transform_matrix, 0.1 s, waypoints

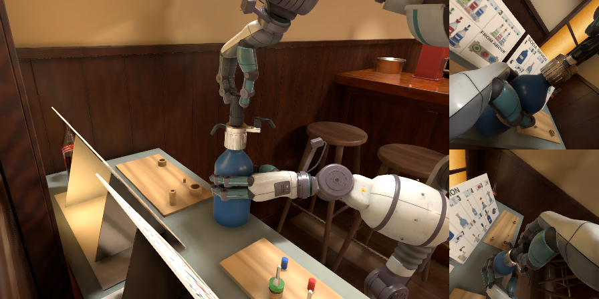R 569 -244 334, 2 1 -100, 22 -98 -1, 23, tips 20 36 152, 34 77 154, 8 81 154. L 572 -255 126, 47 -87 -17, -88 -47 -1, 84, tips 22 -6 153, 30 -110 155, 6 -111 155. Base. Camera 845 368 498, -35 -85 -40, -93 36 3
right matrix: 0.975 0.220 0.016 0.569 0.220 -0.976 0.013 -0.244 0.019 -0.009 -1.000 0.334; gripper: 0.023; thumb: 0.020 0.036 0.152; index: 0.034 0.077 0.154; middle: 0.008 0.081 0.154
left matrix: 0.077 -0.881 0.466 0.572 -0.156 -0.473 -0.867 -0.255 0.985 -0.006 -0.174 0.126; gripper: 0.084; thumb: 0.022 -0.006 0.153; index: 0.030 -0.110 0.155; middle: 0.006 -0.111 0.155
base: 0.000 0.000 0.000

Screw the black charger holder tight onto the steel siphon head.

right matrix: 0.986 0.168 0.003 0.567 0.168 -0.986 0.002 -0.245 0.003 -0.001 -1.000 0.334; gripper: 0.008; thumb: 0.023 0.054 0.148; index: 0.032 0.068 0.152; middle: 0.008 0.072 0.151
left matrix: 0.078 -0.881 0.467 0.573 -0.161 -0.473 -0.866 -0.254 0.984 -0.007 -0.178 0.124; gripper: 0.069; thumb: 0.024 -0.042 0.149; index: 0.029 -0.088 0.155; middle: 0.006 -0.100 0.153
